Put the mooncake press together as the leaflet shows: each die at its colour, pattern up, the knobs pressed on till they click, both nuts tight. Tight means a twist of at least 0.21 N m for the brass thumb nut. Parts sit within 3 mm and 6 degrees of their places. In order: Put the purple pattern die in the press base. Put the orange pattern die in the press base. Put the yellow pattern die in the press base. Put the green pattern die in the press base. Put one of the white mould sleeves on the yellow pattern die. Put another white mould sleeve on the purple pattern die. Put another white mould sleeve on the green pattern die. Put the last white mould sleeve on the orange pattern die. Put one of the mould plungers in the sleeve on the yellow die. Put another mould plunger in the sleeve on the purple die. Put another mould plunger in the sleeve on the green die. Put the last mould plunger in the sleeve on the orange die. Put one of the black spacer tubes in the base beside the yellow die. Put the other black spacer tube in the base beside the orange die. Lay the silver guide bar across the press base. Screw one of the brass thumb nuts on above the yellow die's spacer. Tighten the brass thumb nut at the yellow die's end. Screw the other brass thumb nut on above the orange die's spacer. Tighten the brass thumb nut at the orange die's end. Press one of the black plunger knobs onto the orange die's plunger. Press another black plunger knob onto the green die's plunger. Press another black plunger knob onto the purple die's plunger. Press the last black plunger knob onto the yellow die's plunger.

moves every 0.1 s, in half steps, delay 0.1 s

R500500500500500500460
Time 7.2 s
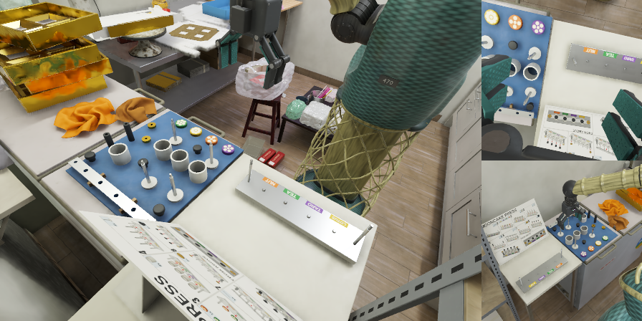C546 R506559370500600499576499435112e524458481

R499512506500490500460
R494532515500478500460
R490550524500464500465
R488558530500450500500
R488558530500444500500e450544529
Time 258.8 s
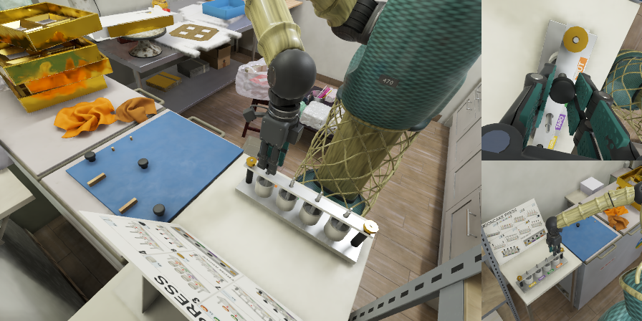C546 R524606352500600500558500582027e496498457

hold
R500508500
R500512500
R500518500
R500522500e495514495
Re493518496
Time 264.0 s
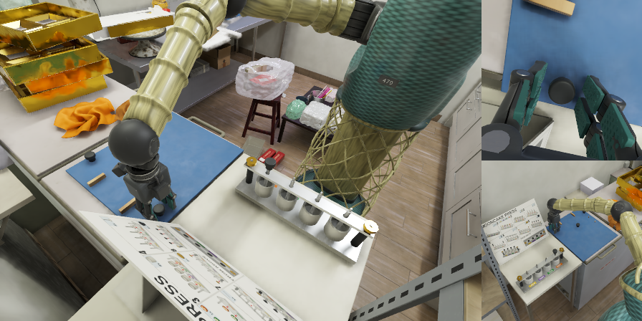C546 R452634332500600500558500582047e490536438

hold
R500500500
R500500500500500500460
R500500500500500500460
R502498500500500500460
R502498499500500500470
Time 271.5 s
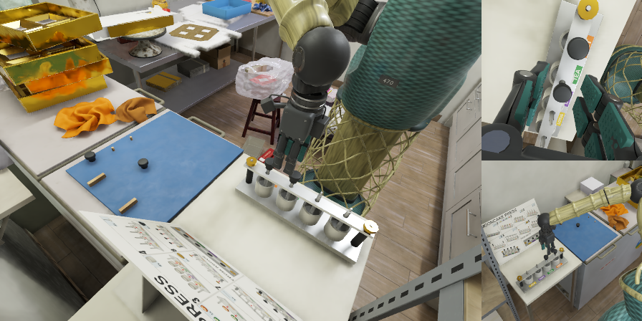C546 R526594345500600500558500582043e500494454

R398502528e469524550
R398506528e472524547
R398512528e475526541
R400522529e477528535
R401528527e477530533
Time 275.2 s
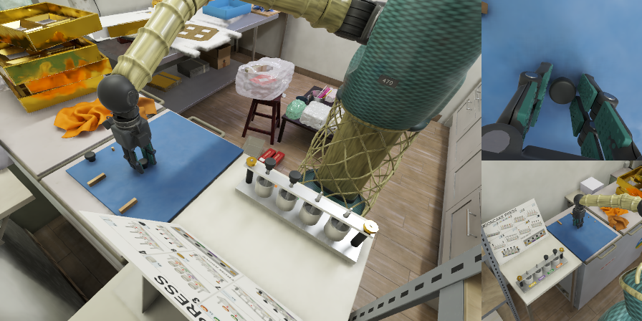C546 R430634372500600500558500582027e480532472

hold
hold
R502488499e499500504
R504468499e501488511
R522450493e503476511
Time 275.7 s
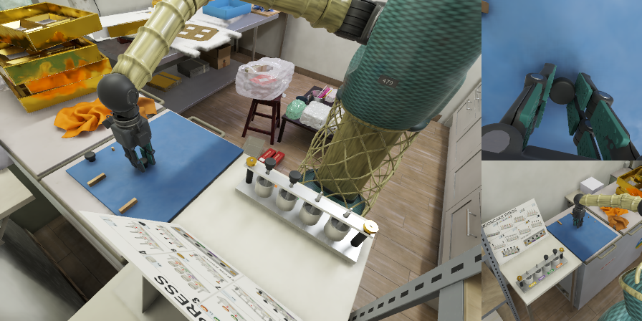C546 R431631372500600500558500582026e480531473

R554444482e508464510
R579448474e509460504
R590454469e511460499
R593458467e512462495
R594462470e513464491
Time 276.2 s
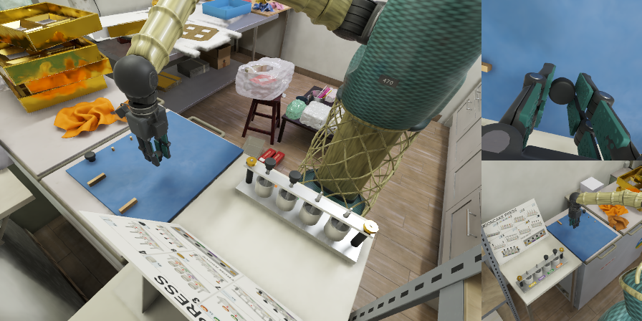C546 R450618366499600500558501582028e483521474

R595460468e513466489
R595460468
R595460468
R595460468
R595462468e518468478
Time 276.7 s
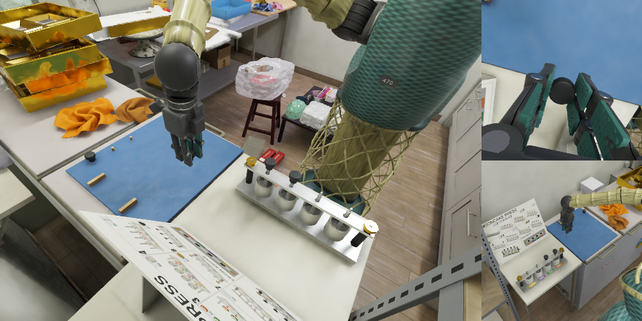C546 R475608358500600500558500582026e487510470

R595462468e516472477
R595462468e519470474
R595460468e524466471
R595460468e525468467
R595462468e525468465
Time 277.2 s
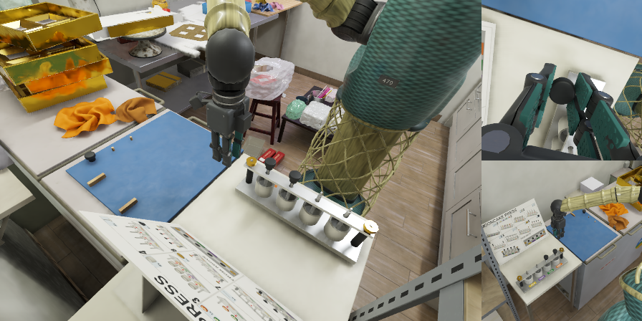C546 R501598349500600500558500582026e493501463

R595468468e526470461
R597478468e529474458
R599486467e530478454
R601494465e531482448
R599498465e532482446
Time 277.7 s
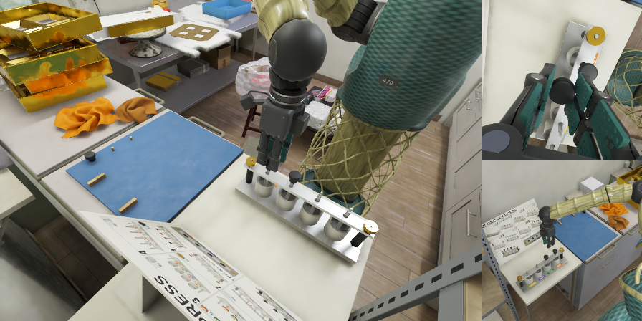C546 R527592340500600500558500582026e501494450

R599500467e534484445
R598508469e535488443
R594520470e535496441
R574532475e528506447
R541546485e514516462
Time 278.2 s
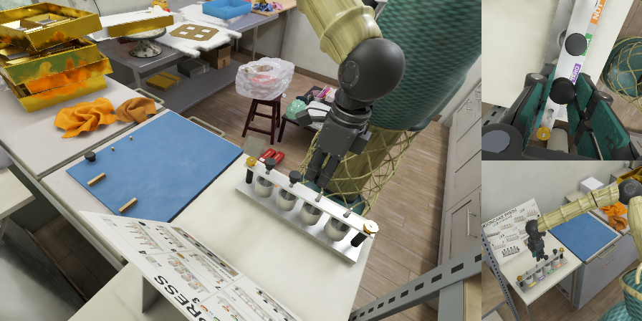C546 R552596332500600500557500582026e511492435

R514540495e501516480
R502520500e498510493
Re498502500
hold
hold
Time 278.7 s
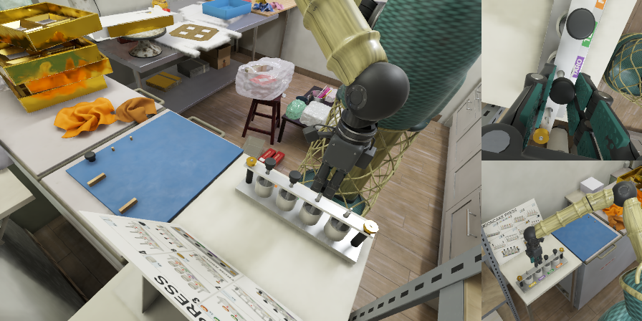C546 R553601332501600500558500582026e511494432

R500506498
R500508498
R502512499
R502514499500500502500
R500510500
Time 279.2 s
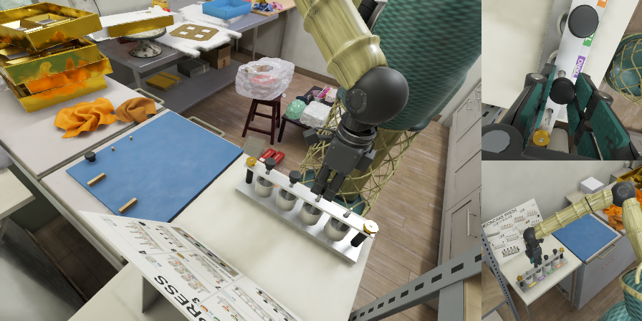C546 R554604331500600500557500582026e511495431

hold
hold
hold
R502508500
R502516500
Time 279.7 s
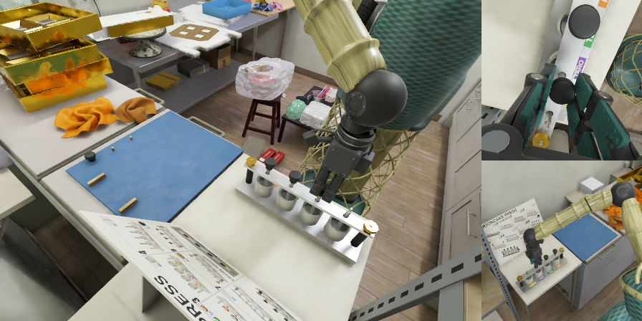C546 R553605331500600500558500582026e511495431

R500514500
hold
hold
R500508500
R500512500
R502518500e495514495
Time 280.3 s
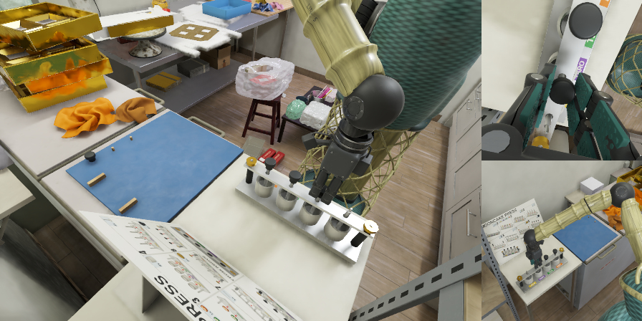C546 R553606331500600499558501582026e511495430

R500522500
R500522500
R500520500
R500512500
R500504500
R500496500
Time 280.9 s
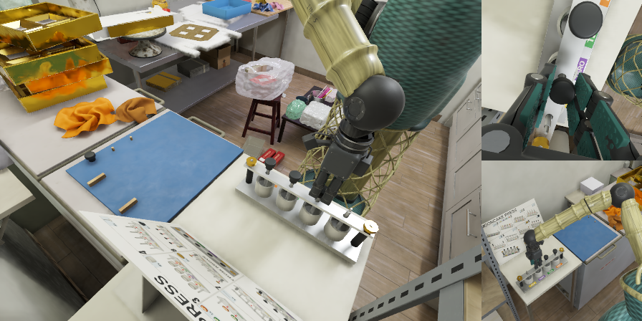C546 R554607331499600499558501582026e511496430

R500492500
R502496500
R502504500
R500506500
hold
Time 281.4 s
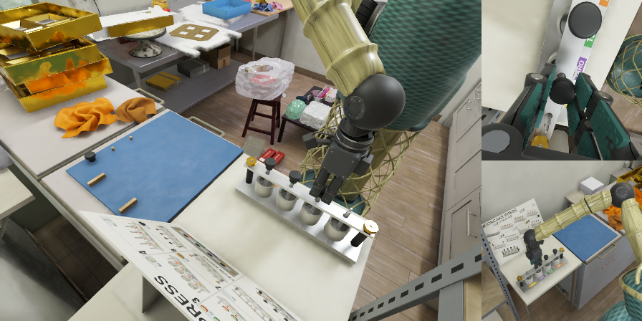C546 R554607331500600500558500582026e511496430

R500502500
hold
R500502500500500500516
hold
hold
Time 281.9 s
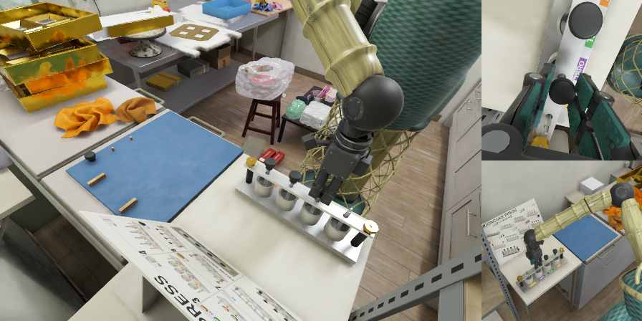C546 R553607331500600500558500582043e511496430

hold
R502496499
R502478499
R498458501e498486516
R478442507e490484531
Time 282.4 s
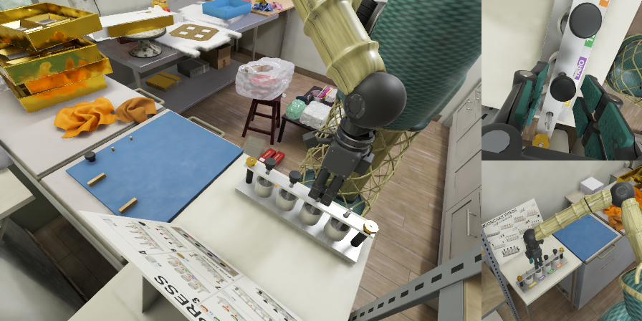C546 R553602331500600500557500582042e511494432

R453440513e483486543
R427460519e475496551
R407486524e466510553
R398500528e462518554
R396502530e462518552
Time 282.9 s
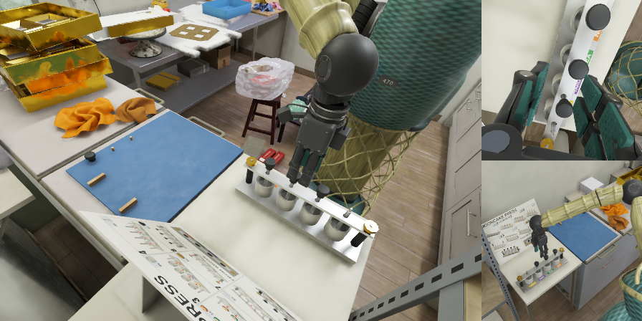C546 R533594337500600499558500582042e504494445

R396502530e467518550
R398500528e469518548
R400506529e472522545
R398510528e473524541
R398516528e474526537
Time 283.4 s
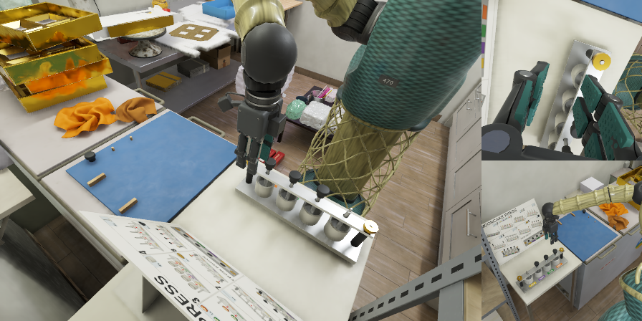C546 R505595345500600500557500582042e495500458

R399516526e477526533
R400520529e478528530
R400520529e481528528
R401518527e482528524
R401518527e482528522
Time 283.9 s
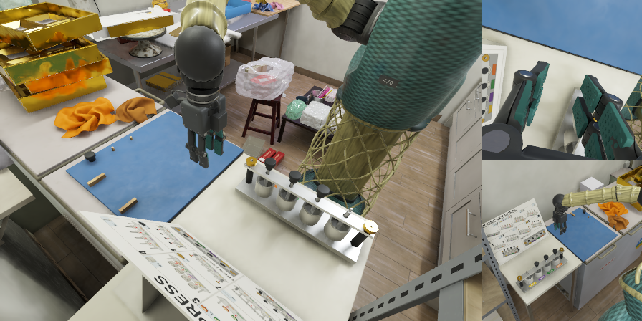C546 R478600352500600500558500582042e489508467

R401518527e483530518
R398518528
R400518529
R401518527
R401518527e487534503
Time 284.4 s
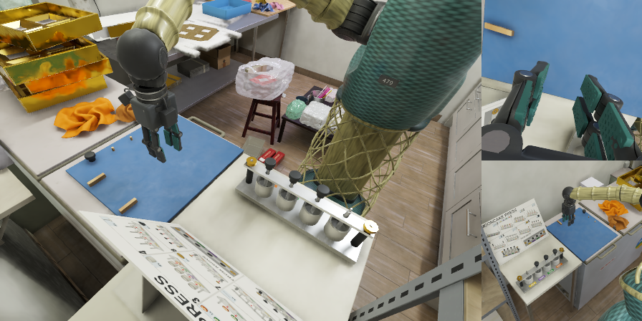C546 R450605360500600500558500582042e485516470

R401518527e487538501
R399520526500500500500e491536496
R399518526e491538487
R401518525
R401518527
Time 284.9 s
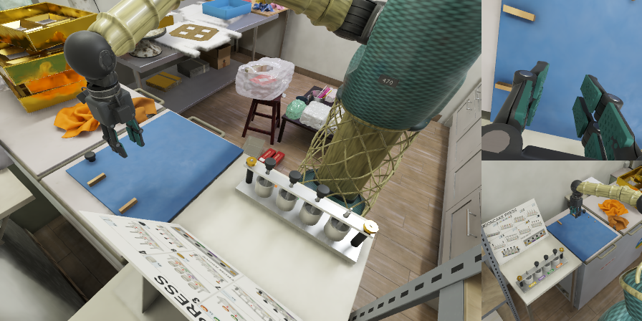C546 R422611367501600500558499582042e482526468

R401518525
R401518525
R401524525
R408530522
R426532517
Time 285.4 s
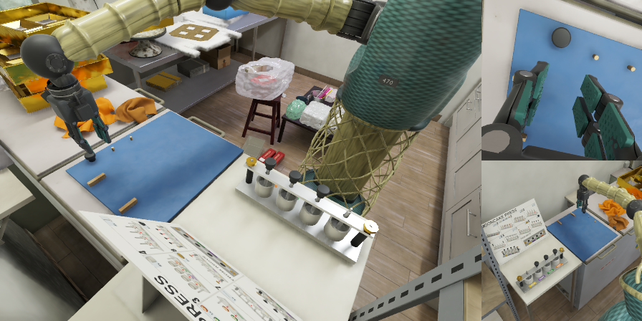C546 R396617375501600500558499582042e483541455

R446528511
R474516504
R494504500
hold
hold
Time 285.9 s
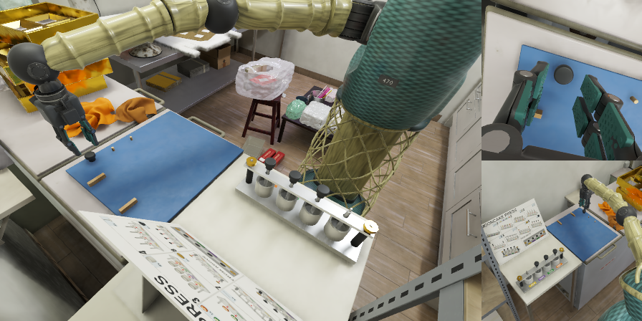C546 R388621377501600500558500582042e485549447

hold
hold
R500498498
hold
R503498497
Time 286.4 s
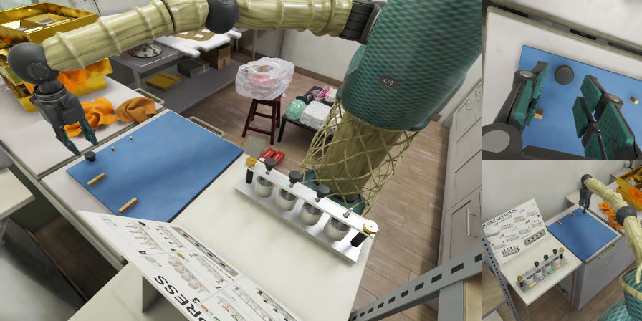C546 R388621377500600500558500582042e485550447

hold
hold
hold
R501514504500500500504
R500530508
R500546506
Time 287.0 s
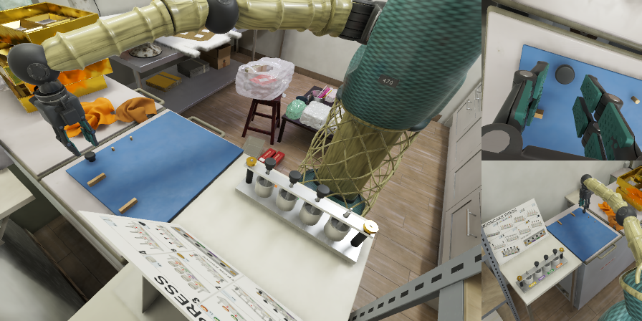C546 R388623377500600500558500582046e485551447

R501550502e497532503
R502542499
R502528500
R502512499
hold
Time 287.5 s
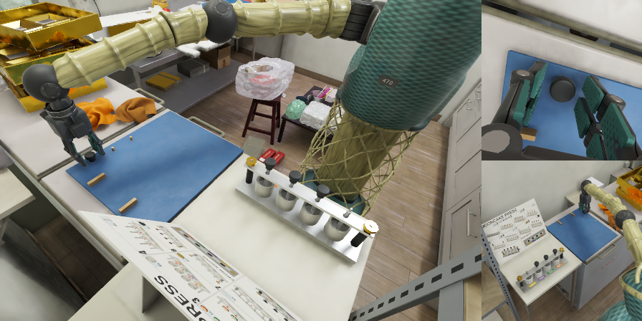C546 R388634378500600500558500582046e484557447

hold
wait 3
R502496500
hold
hold
hold
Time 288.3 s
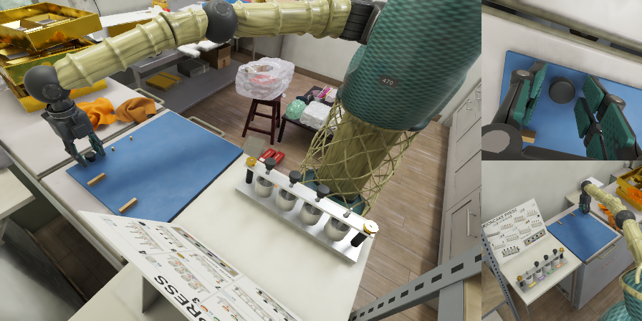C546 R388634378500600500558500582046e484557447

R502498500500500500460
R502498500500500500460
R502498500500500502460
R502500499500500500473
R502496499
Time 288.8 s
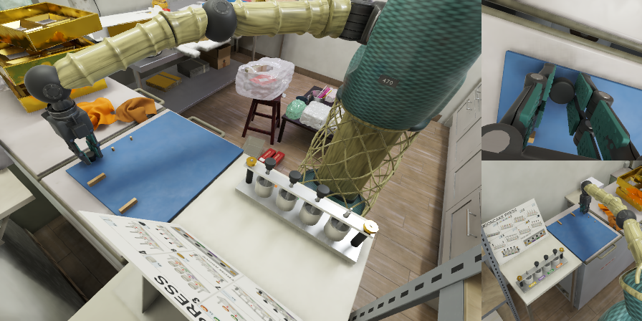C546 R388634378500600500558500582026e484556448

R505476497
R513456497
R542448490
R573456479
R594464472
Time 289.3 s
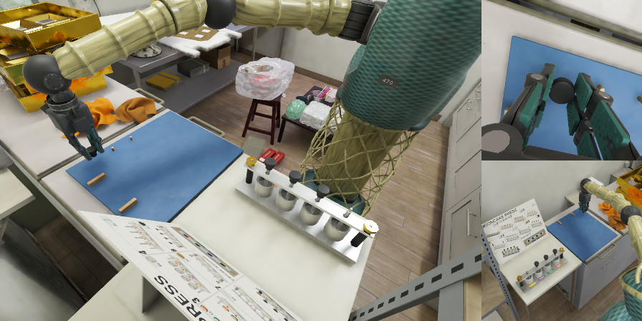C546 R396625375500600500558500582026e482543456

R600470469e497438555
R605472468e499450545
R605472466e503452530
R605472466e507454522
R607472467e507458514
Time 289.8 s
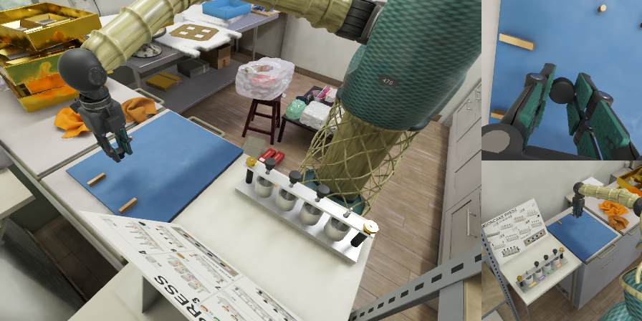C546 R424618367499600500558501582026e482528467

R605474466e508462508
R606472465e510464502
R606474465e511466497
R605474466e512466493
R605472466e513466489
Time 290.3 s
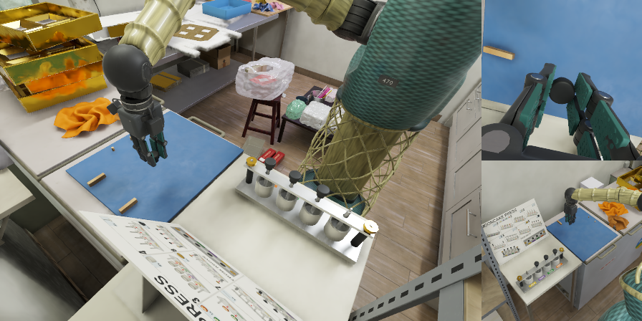C546 R451611358500600500558500582026e485518468

R605474466e514468485
R606474465500500500500e517468480
R606474465e518468476
R605472466e519468474
R605472466e520470470
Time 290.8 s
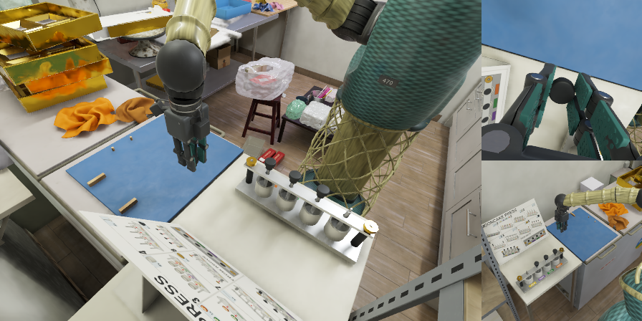C546 R479604349499600500558501582026e490509463

R603474468e522472468
R603474466e525470465
R603474466e526472463
R605474466e529472460
R605474468e531472458
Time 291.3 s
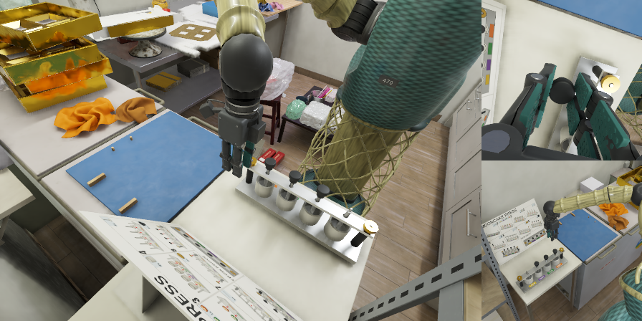C546 R507597340500600500557500582026e497501454

R603474468e531472456
R603476466e534474455
R603482466e537476451
R605488466e537480450
R607494467e538484446
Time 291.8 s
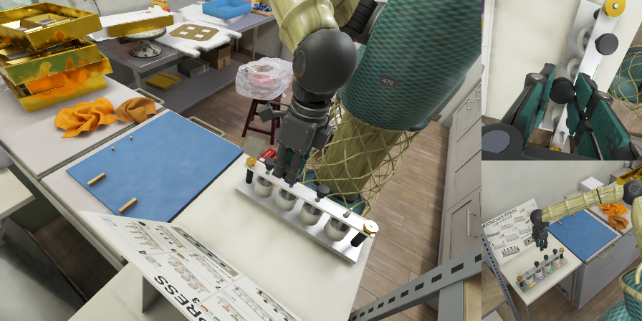C546 R535592332500600500557500582026e506493441

R607498467e541488442
R605500466e546488441
R603510468e546492441
R598522469e544502439
R569538478e531512450
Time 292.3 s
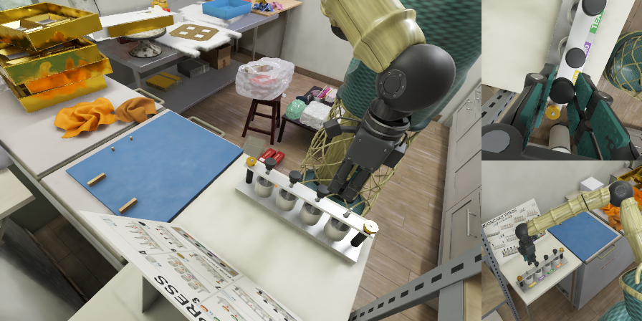C546 R563594323500600500557500582026e519491424

R533548490e515518467
R509536498e502516484
R502514500e497508495
hold
hold
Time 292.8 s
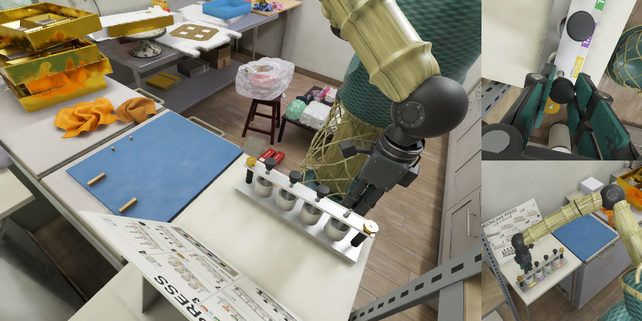C546 R568601321500600500558500582026e520494420

R500500500
hold
R498500501
R498502501
hold
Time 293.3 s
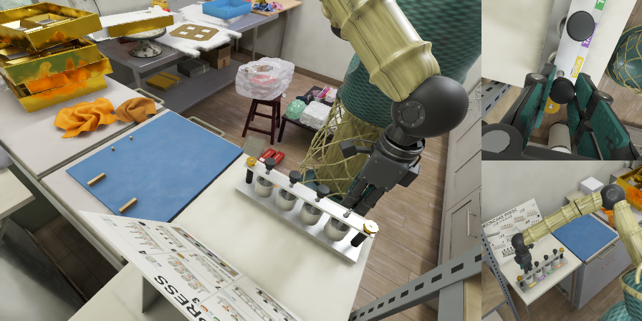C546 R568601322500600500557500582026e520494420

R500500500
hold
hold
R503502497
R501506494
R501512496
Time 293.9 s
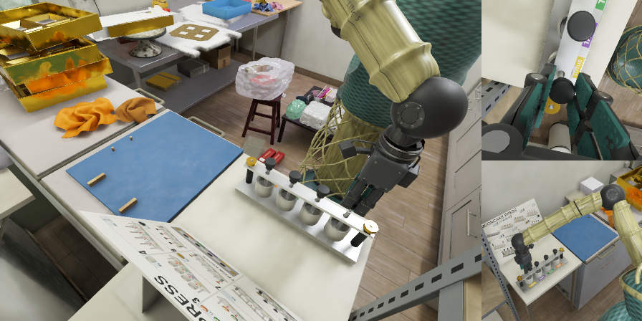C546 R568602321500600500557500582026e520494419

R500514498
hold
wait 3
R502500500
hold
hold
